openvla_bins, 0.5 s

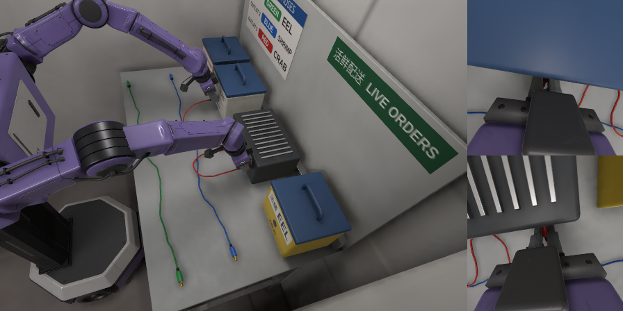R 38 35 896, 25 48 84, 32 78 -54, 15. L -84 -250 1094, 28 46 84, 32 78 -54, 14. Base. Camera 797, 12 -59 -80

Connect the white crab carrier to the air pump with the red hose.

120 130 125 128 127 128 80 121 130 126 127 129 128 69 129 128 128
